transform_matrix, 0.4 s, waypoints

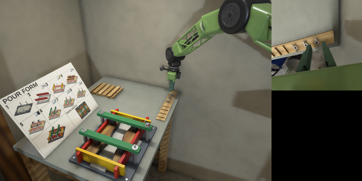R 1060 -326 51, 0 0 -100, 44 -90 0, 31. Base. Camera 417 516 663, 66 -55 -51, -65 -76 0
matrix: 0.897 0.442 0.004 1.060 0.442 -0.897 -0.002 -0.326 0.002 0.004 -1.000 0.051; gripper: 0.031
base: 0.000 0.000 0.000

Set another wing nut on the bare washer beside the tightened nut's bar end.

matrix: 0.890 0.455 0.003 1.055 0.455 -0.890 -0.002 -0.328 0.002 0.003 -1.000 0.009; gripper: 0.024
